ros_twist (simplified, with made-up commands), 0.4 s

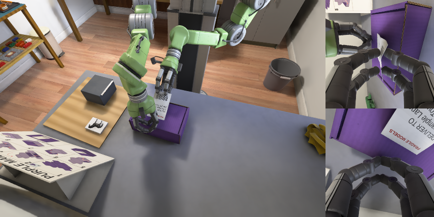R 616 -12 97, 11 13 -99, -51 86 6, 0, tips 19 -3 144, 18 7 145, -18 5 146, -18 -5 146. L 465 0 131, 86 -5 -52, -51 3 -86, 4, tips 18 13 145, 18 -7 143, -18 -7 143, -18 11 145. Base. Camera 896 163 645, -55 -21 -81, -30 95 -4

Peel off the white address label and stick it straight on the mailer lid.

right_twist: {linear: {x: 0.000, y: 0.001, z: 0.000}, angular: {x: 0.00, y: 0.00, z: 0.00}}
right_gripper: {position: 0.000}
right_thumb: {thumb_x: 0.000, thumb_y: 0.000, thumb_z: 0.000}
right_index: {index_x: 0.000, index_y: 0.000, index_z: 0.000}
right_middle: {middle_x: 0.000, middle_y: 0.000, middle_z: 0.000}
right_ring: {ring_x: 0.000, ring_y: 0.000, ring_z: 0.000}
left_twist: {linear: {x: -0.005, y: 0.243, z: 0.072}, angular: {x: 0.02, y: 0.50, z: 0.00}}
left_gripper: {position: 0.008}
left_thumb: {thumb_x: 0.000, thumb_y: 0.006, thumb_z: -0.001}
left_index: {index_x: 0.000, index_y: -0.006, index_z: -0.002}
left_middle: {middle_x: 0.000, middle_y: -0.004, middle_z: -0.002}
left_ring: {ring_x: 0.000, ring_y: 0.003, ring_z: -0.002}
cmd_vel: {linear: {x: 0.000, y: 0.000}, angular: {z: 0.000}}
